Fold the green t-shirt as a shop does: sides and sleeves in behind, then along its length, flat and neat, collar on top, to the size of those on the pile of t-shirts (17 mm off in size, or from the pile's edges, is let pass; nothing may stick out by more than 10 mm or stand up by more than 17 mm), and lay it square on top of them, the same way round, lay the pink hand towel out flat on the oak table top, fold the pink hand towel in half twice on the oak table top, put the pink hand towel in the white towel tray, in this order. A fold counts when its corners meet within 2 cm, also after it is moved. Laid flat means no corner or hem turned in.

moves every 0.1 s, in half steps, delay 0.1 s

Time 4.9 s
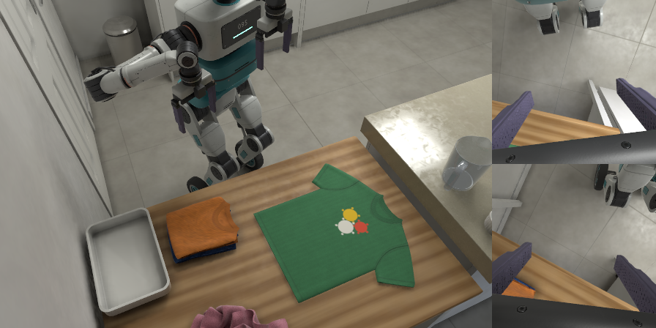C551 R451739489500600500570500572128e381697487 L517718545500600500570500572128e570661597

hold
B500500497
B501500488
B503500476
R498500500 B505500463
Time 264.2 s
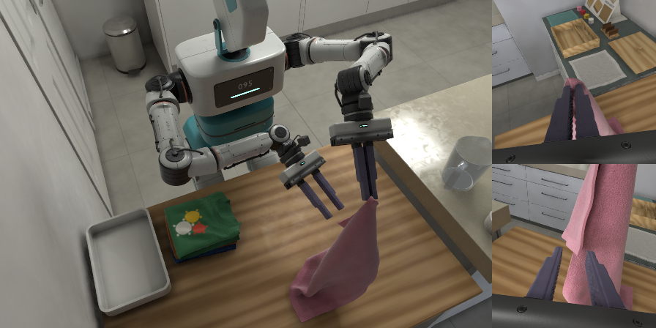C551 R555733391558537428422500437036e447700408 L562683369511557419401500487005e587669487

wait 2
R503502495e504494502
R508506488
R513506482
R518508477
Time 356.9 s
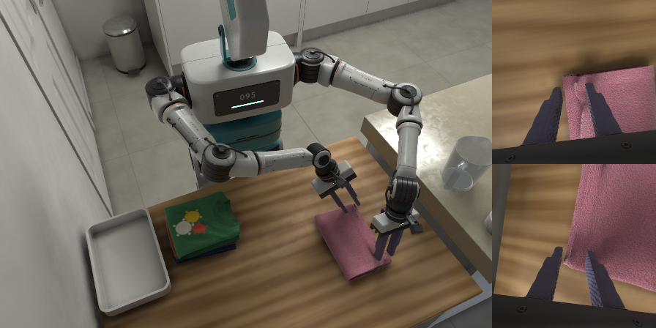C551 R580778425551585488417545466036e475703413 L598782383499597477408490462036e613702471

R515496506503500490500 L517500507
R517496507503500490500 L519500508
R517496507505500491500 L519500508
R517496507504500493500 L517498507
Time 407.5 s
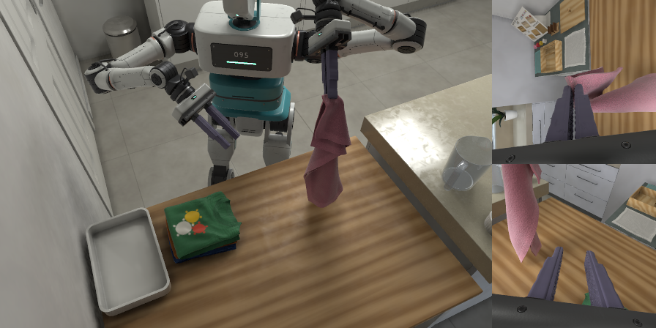C551 R484706433571550450442500419034e376701501 L547666433501558418465577554004e611663497

R495500497 L493500495 B498500504
R495500495 L495500493 B497500507
R493500493500502500500 L495500491500502498500 B496500509
R488500490 L488500486500504498500 B495500510
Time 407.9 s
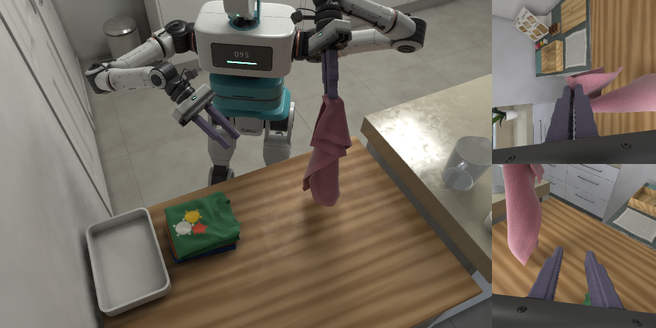C551 R485706433571550451443500418034e377701500 L548666433502557418464577553004e612663499

R482502488500504500500 L483500480500504500500 B494500512
R478500489500504500500 L479498478500504500500 B493500515
R478498486500504500500 L477498477500506500500 B492500517
R476500484500506500500 L475500474498506498500 B491500518
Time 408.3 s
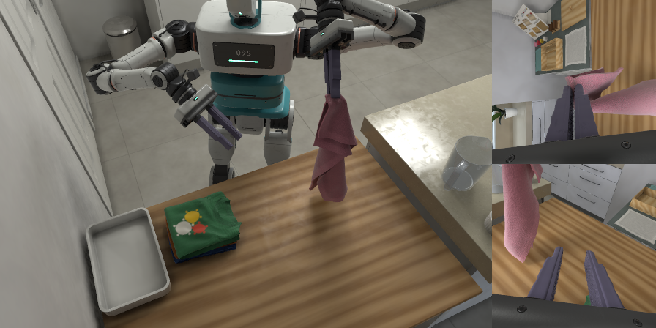C551 R486706433572550451444500417034e378702500 L549666433503558418464577553004e612663503

R470500485500508500500 L471500471498506500500 B490500519
R467498483500508500500 L467498468500508500500 B490499521
R465498482500508500500 L464498466500508500500 B490499522
R463500482500508500500 L462500464498508498500 B490500523
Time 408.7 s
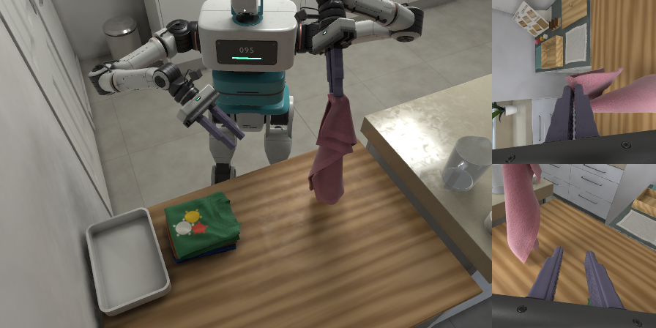C551 R488706433572550452445500417034e379702500 L551666434503558418463577553004e612662509

R461502481500508500500 L461500461498510498500e477490481 B489500523
R460502480500508500500 L462498460498510500500 B488500523
R458500480500510500500 L458498462498510500500 B488500523
R456498481500510502500 L457500461500510500500 B489500524
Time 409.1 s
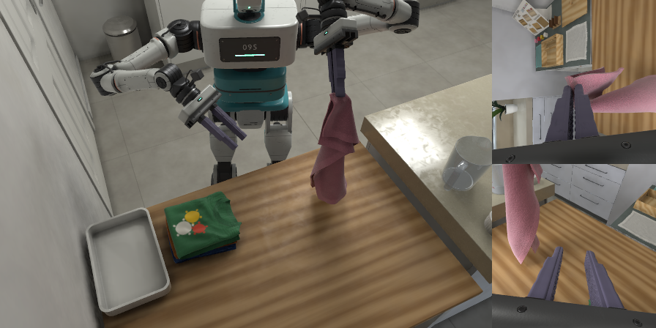C551 R489706433573550453446500416034e381702500 L552666434504557418463577552004e611660517

R459500480500508502500 L458500460500510500500 B489500524
R457500479500508500500e479496521 L458500461498510500500 B489500523
R457500483500510500500e478494522 L457498465498510500500e474494476 B490499522
R455498484500510500500 L457498464498510500500 B490499521
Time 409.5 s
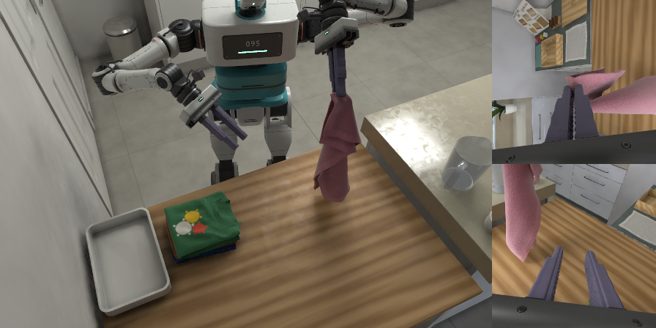C551 R490706433573550453446500416034e382702500 L552666434504558418463577552004e608659524

R458500483500510500500 L458498465500508500500 B491500519
R462502485500508500500 L462502467500508498500 B491500518
R465500487500508500500 L466500469498508500500 B492500517
R467500489500508500500 L468500473498508500500 B493500515
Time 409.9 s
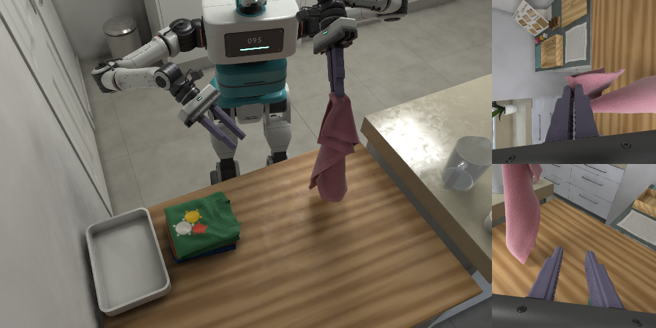C551 R489706433572550452445500416034e381701502 L551666434504558418463577553004e605657529

R469500489500506500500 L469498477498508500500 B494500513
R471500491500506500500 L471500479500506500500 B495500511
R475500493500506500500 L473498483500506500500 B495500509
R478500496500504500500 L476498485 B496500507
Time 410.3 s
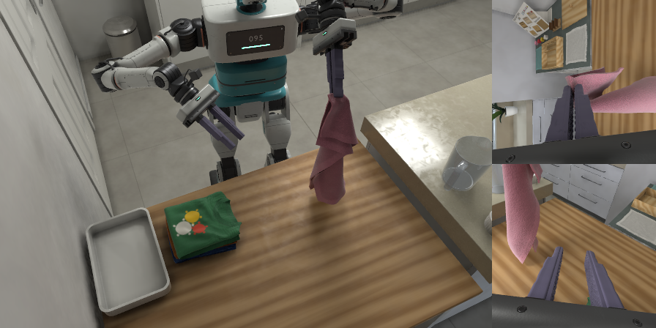C551 R487706433572550452444500417034e381701503 L550666434503557418464577553004e602658532

R482500498500504500500 L482500490498504498500 B498500505
R486500499 L487500493
R488502499500502500500 L489500494500504500500
R488500499500502500500 L487500495 B500500502
